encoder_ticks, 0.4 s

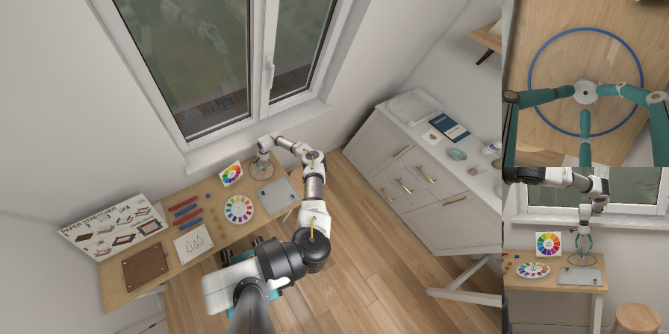R joints 71 38 -106 52 -85 59 -164, 613 -308 790, 0 0 -100, 100 -3 0, 34, tips 0 -23 199, 20 12 199, -20 11 199. Torso joints 489. Base. Camera 39 -30 1994, 44 -15 -89, -33 -94 0
2855,2482,845,2638,1080,2717,184,34,0,-23,199,20,12,199,-20,11,199,489,0,0,2048

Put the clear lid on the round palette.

2845,2473,846,2625,1080,2708,180,52,0,-32,199,28,16,199,-28,16,199,489,0,0,2048
